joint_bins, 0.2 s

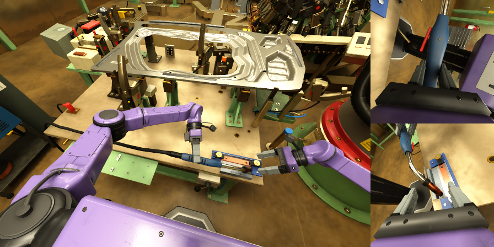R joints 73 75 82 100 118 72 -96, 429 -245 110, -11 77 -63, 95 -10 -29, 77. L joints 72 22 85 73 92 123 -65, 371 31 130, -85 -26 -46, -43 -14 89, 35. Torso joints 678. Base. Head 14 53. Camera 123 19 706, 58 14 -80, 24 -97 0

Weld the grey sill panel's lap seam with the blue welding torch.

131 106 126 110 131 153 135 210 127 127 127 126 128 128 127 68 128 128 128 128 128 128
